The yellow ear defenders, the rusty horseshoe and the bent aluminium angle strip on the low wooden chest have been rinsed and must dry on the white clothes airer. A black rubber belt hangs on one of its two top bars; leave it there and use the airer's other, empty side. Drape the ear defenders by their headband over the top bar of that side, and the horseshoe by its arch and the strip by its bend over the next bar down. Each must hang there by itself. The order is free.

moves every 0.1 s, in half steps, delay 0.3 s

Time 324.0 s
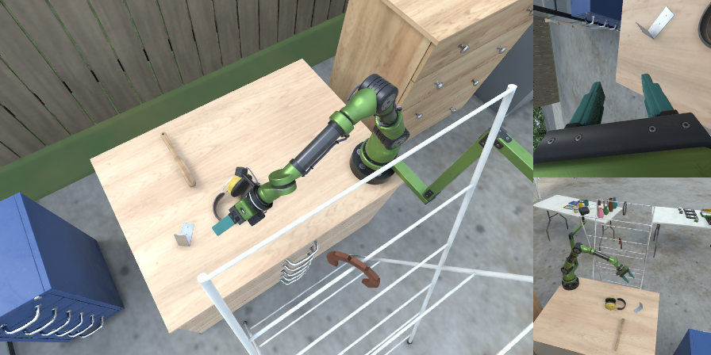C563 R467718325430567474538565566056e563654387

R421550519544478507500
R444536511533482505500
R464522507521488504500
R481510502
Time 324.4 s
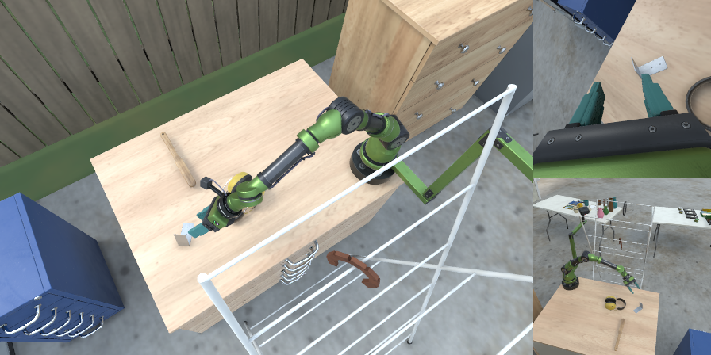C563 R444733331429570488515531594056e544673381

hold
R500498500500500500500
R502498499
hold
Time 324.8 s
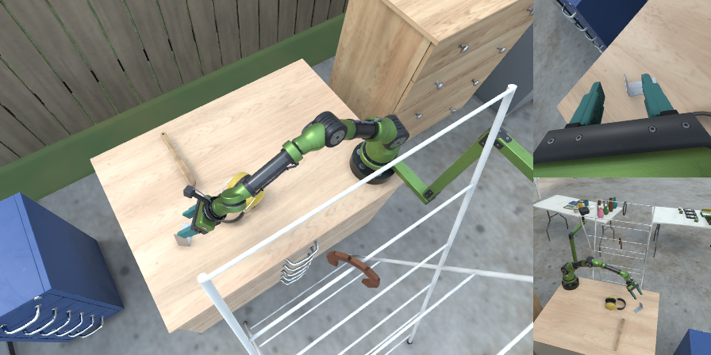C563 R437737333429570493507518598056e540678380

hold
hold
R495508498500500500470
R488520497
R479538496
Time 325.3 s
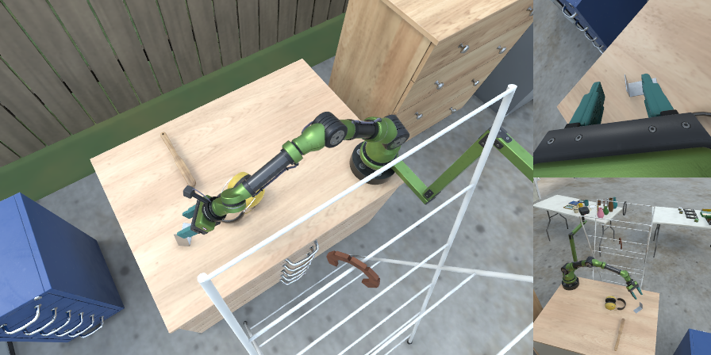C563 R437737332429570493507518598056e540678380

R470550496
R469558494503502501500
R474558491
R485554491
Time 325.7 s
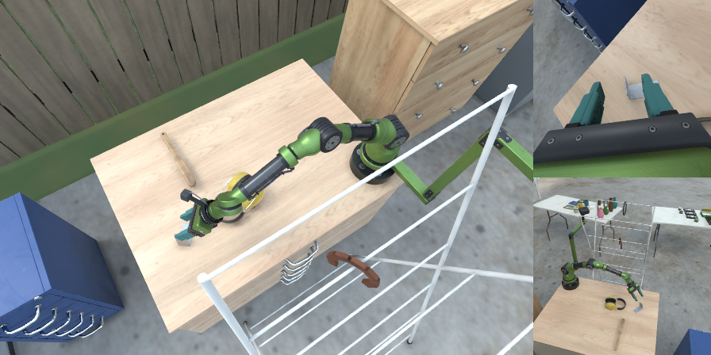C563 R433744332429570493507518598042e536686378

R491548493
R497540493
R499530494
R500518496
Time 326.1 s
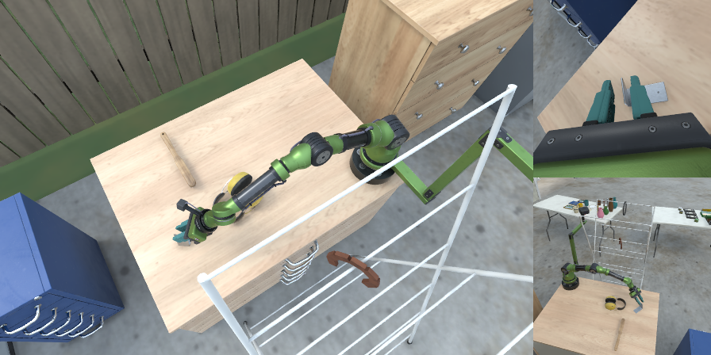C563 R429756330429570494508517598026e533697374

R499510498
R500504500
hold
hold
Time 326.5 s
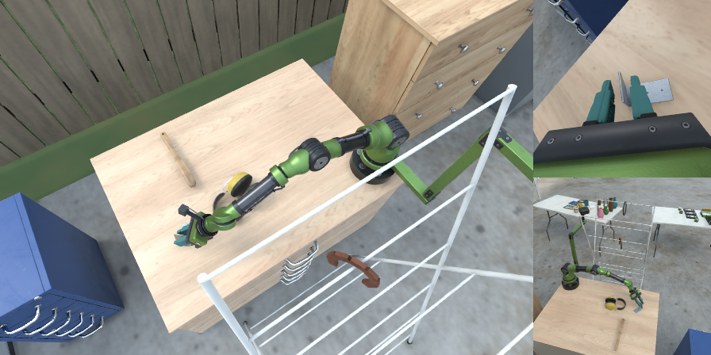C563 R429761329428569494508517598026e533700373

R500500500500500500474
hold
hold
hold
hold
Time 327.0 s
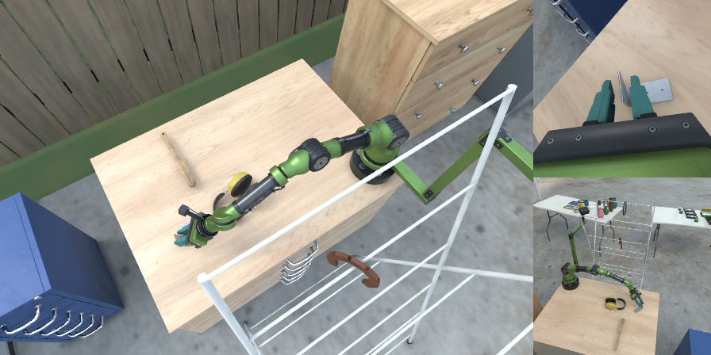C563 R429761329428570494508517598026e533700373

hold
R500498500
R500494500
R500484500
R500466500
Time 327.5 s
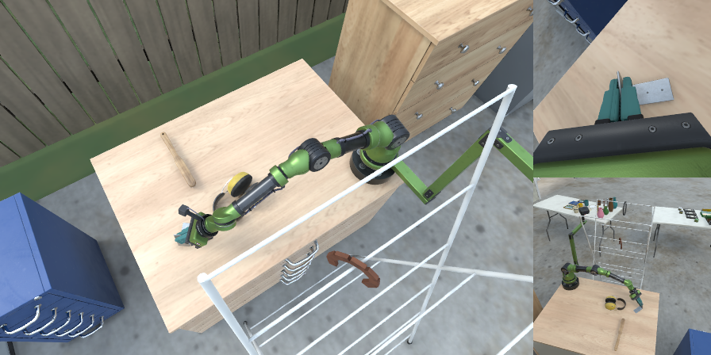C563 R429761329428570494508517598006e533700373

R500450500
R500436500
R500432500
R500446500
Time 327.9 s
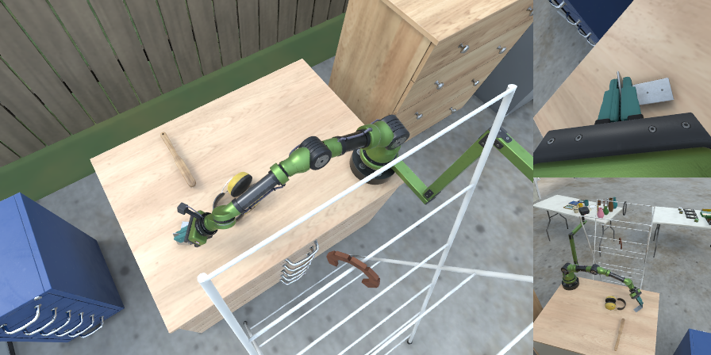C563 R429754329428570494508517598006e533697374

R500464500
R498482501
hold
hold
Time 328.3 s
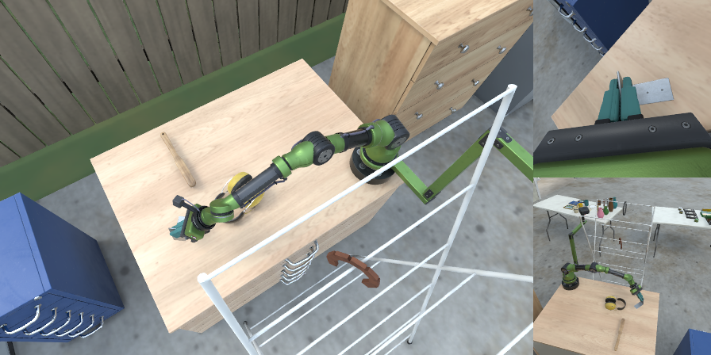C563 R429744329429570494508517598006e534693375

hold
R506490493493502503500
R513478484481504506500
R520460472467504510500e520442520
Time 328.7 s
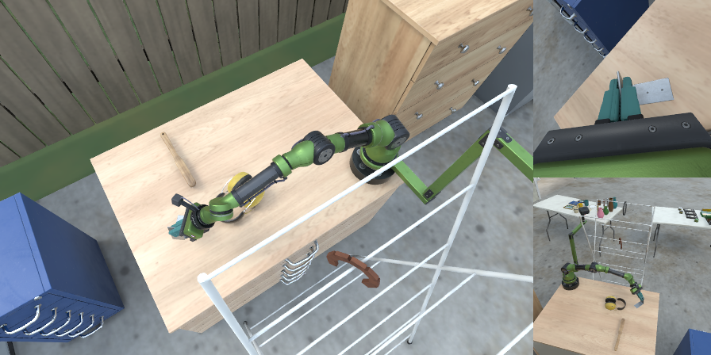C563 R429742329428570494508517598006e534693375

R529446461455506513500e530432520
R536434456447506514500
R539430455443506514500
R536434463446504510500e563446470
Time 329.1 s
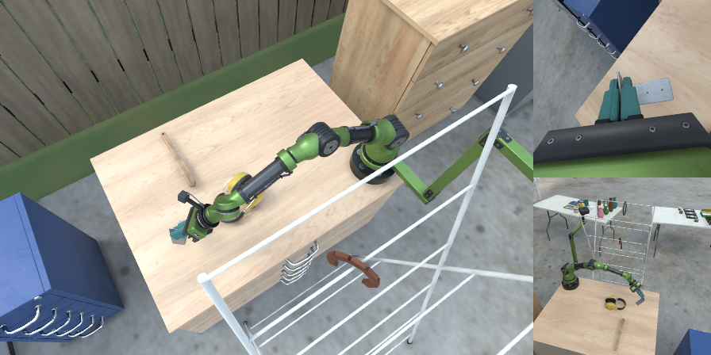C563 R433734323423561482509539591006e539682378

R532440469452500505500e565462454
R529442472456500504500e566478445
R531428471450498504500e565482450
R539414470441496504500e558478468
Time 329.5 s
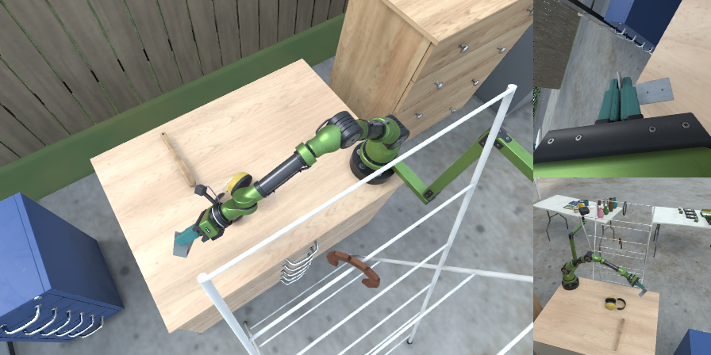C563 R440722316418546465507569572006e548672375

R544400470436492504500e546470495
R545398474435490502500e533468516
R548400475436486497500e522466530
R552400473437480497500
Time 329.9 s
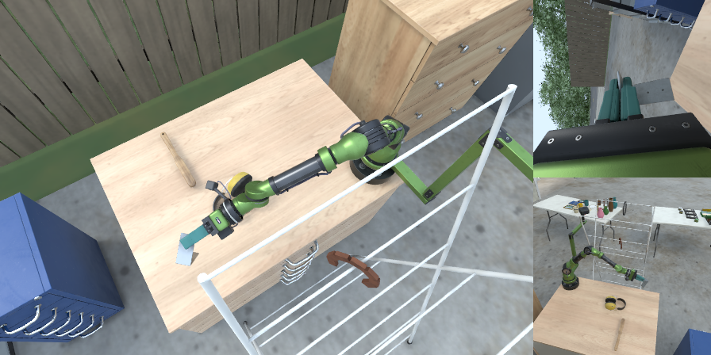C563 R449703308419522446503594534006e564665366

R554402474439476494500
R559406475439474494500
R566410471440470493500
R573416466444466492500
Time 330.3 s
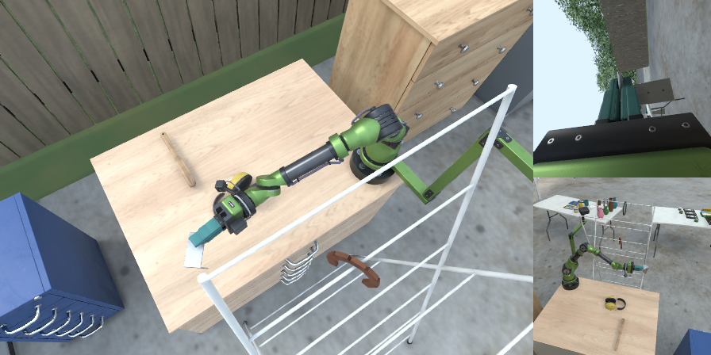C563 R460681303428494431505599487006e568658373

R580426459448464490500
R586438452450462489500
R588454447454462489500
R585466445460464493500
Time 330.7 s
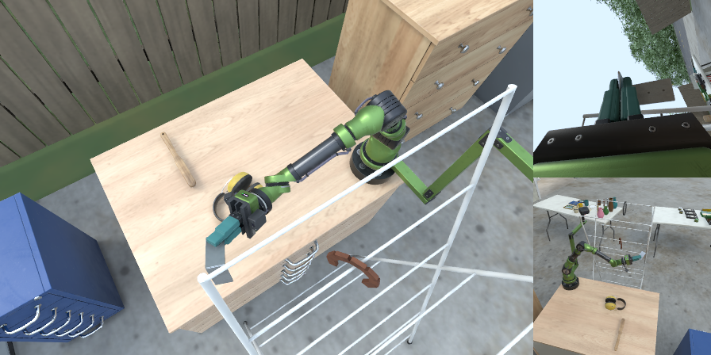C563 R474664297442470424516587453006e569655377

R570480454472470495500
R547488469481480497500
R525494483490490498500
hold
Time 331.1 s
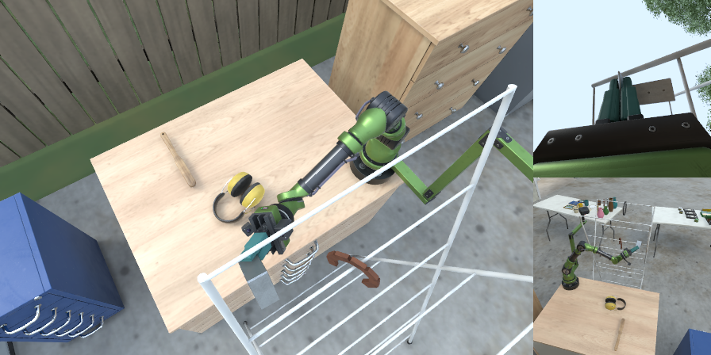C563 R494655285461447424539565435006e569656376

R501500497500498500500
hold
hold
R502506495498502501500
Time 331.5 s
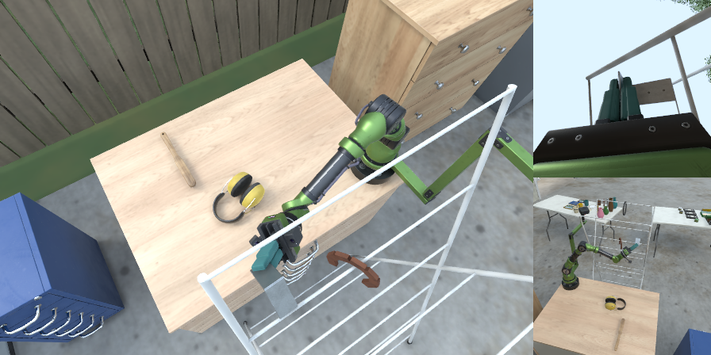C563 R497654282465444425543562434006e569656375

R508512488
R514524477498502501500
R520536470497502503500
R521546467
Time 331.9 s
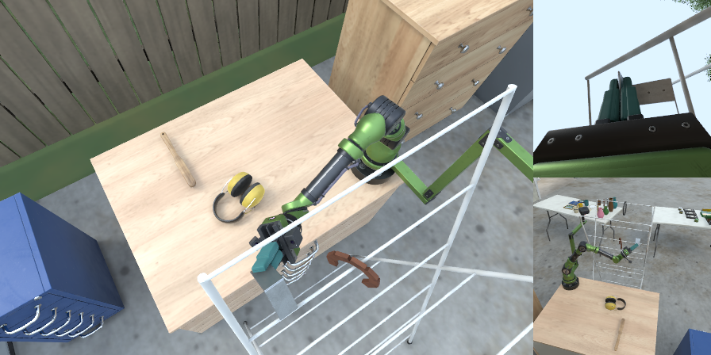C563 R497655281464444425542562434006e569657375

R519550472
R515548478
R512542482
R508532488
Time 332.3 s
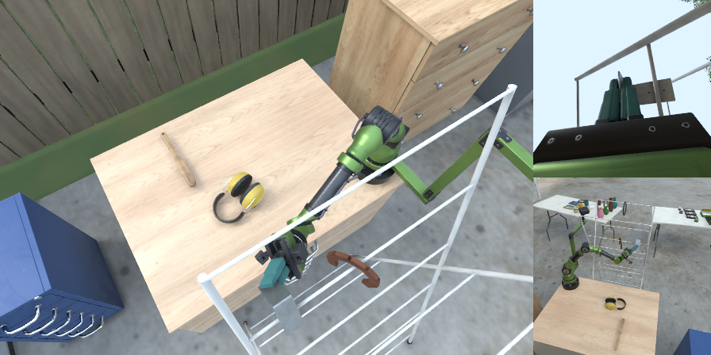C563 R502665275465442426540562432006e567661369

R504524494
R501514497
R499508498500500500514
R500504500
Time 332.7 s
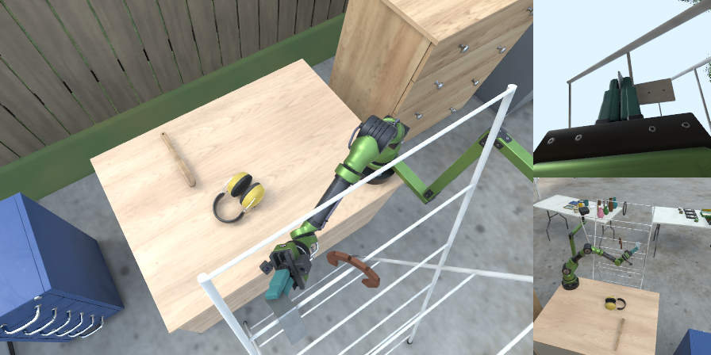C563 R503672272465442426540561432006e565664366

hold
R500502500
hold
hold
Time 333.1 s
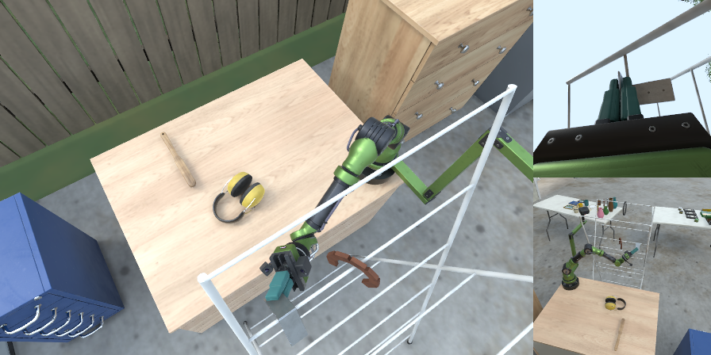C563 R503673272465442426540561432014e564665366

hold
hold
hold
hold
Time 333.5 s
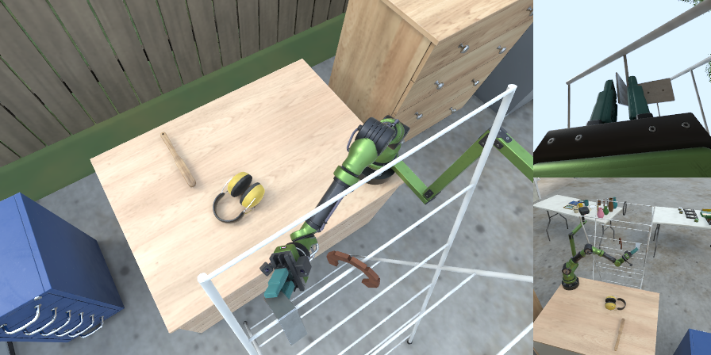C563 R503673272465442426540561432020e564665365

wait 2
R497506503
R495512509
R488524518
R484532529
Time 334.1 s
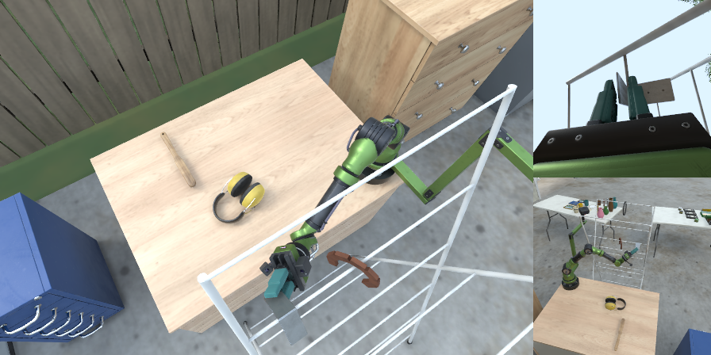C563 R503674272465442426540561432020e564665366

R482536543e488504507
R476538556503498497500
R464542572508492492500
R452546586514486487540
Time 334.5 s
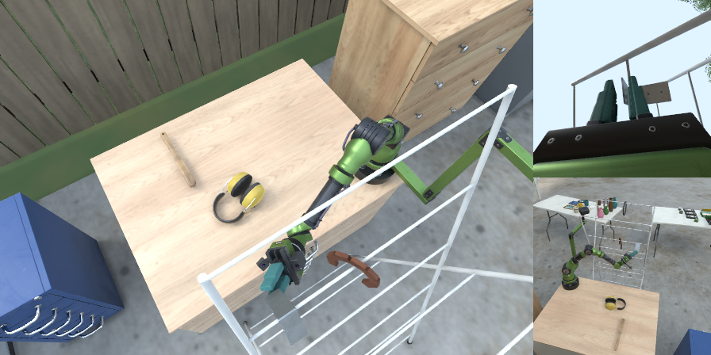C563 R500680278465442426541562432020e562666367

R438554594521480478540
R429560596528476470540
R427566597533476466538
R429568596535476465500
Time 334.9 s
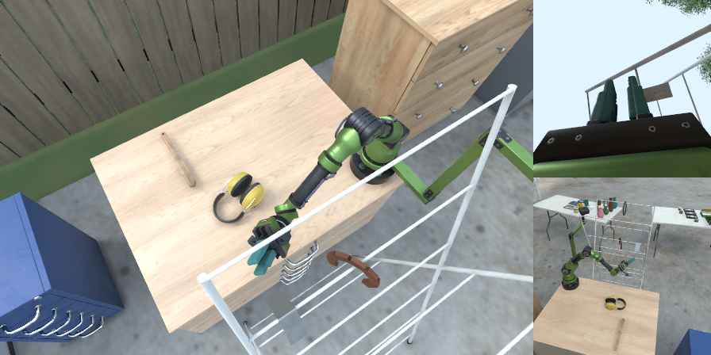C563 R492689293466451420550563441020e558664372

R430572594536478463500e461520530
R435572591538480462500e459528526
R442570588538482462500e457532527
R448570586538486462500e455538526
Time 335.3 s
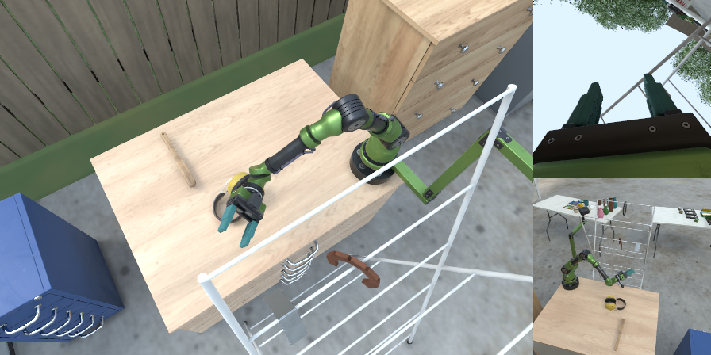C563 R475705317474485405577557470062e549666384

R454570579538488462500
R458570575540492461500
R464568572541494463500
R470566567541496463500
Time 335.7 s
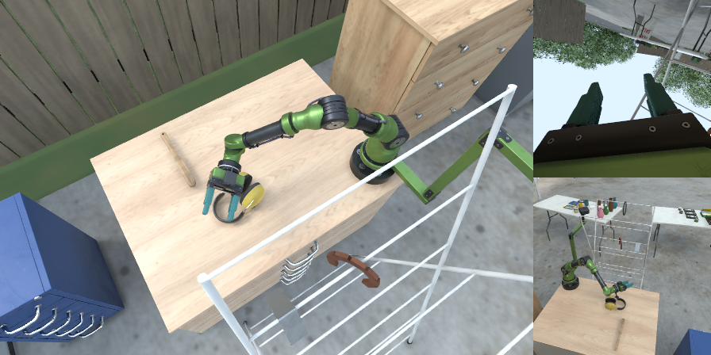C563 R464718334485514402591540491062e542671388

R475564563539498465500
R478560560540500467500
R480554554537502471500
R483548547535504474500
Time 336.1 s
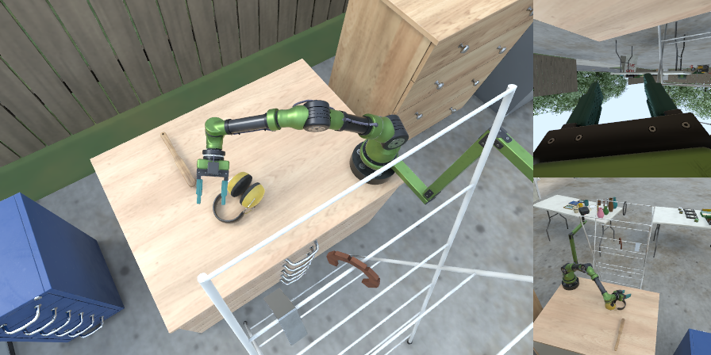C563 R457733349498545411599513504062e533682393

R488534533525504483500
R494520520515502489500
R497508508508500494500
R498502501
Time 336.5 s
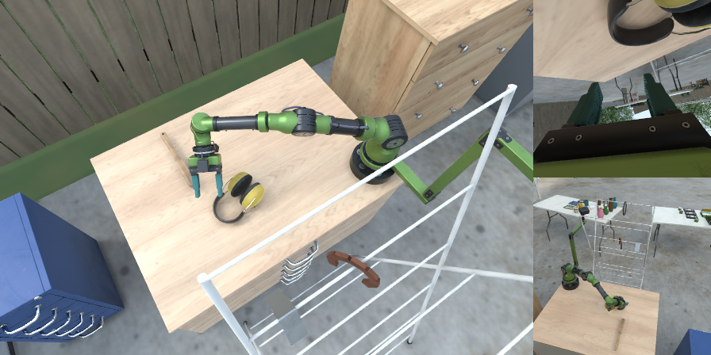C563 R453745361509568427599490503062e525699400

hold
hold
R502508495498500501470
R502518490
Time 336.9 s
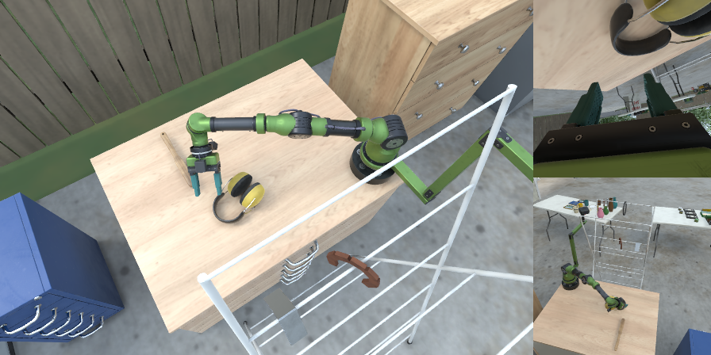C563 R452746362511571430599488503062e524703401

R503534481500500500500
R504546474
R506554473
R506554478
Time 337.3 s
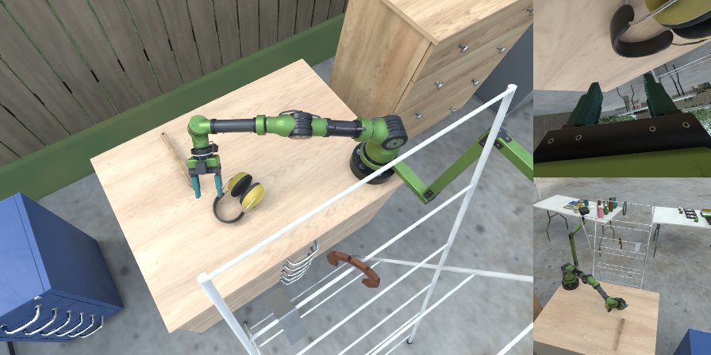C563 R453750360511570430599488503057e524703399

R505552487
R505546496
R504536500
R503526501
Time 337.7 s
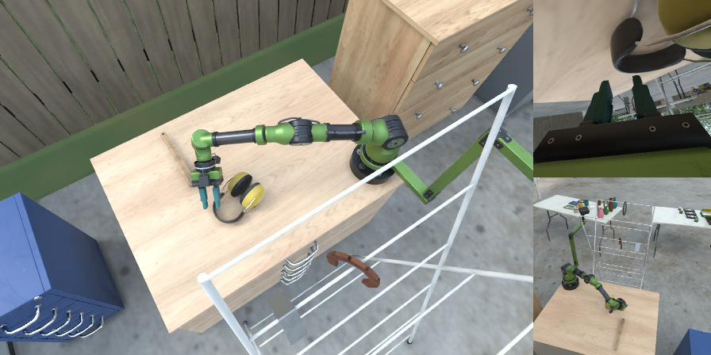C563 R454762356511570430599488503032e524706395

R503516501
R501508502
hold
R500502500500500500468
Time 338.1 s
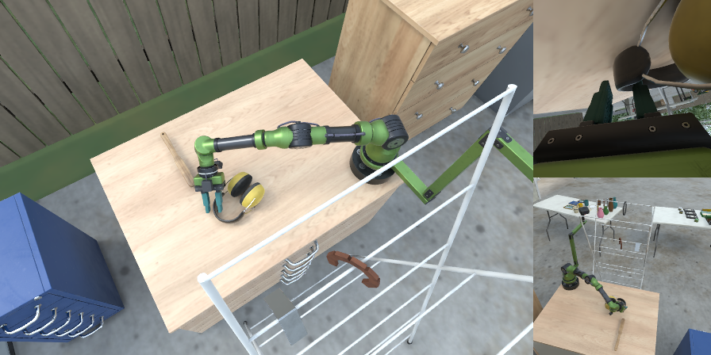C563 R455768356511570430599488503032e524708394

hold
R500500500
hold
hold
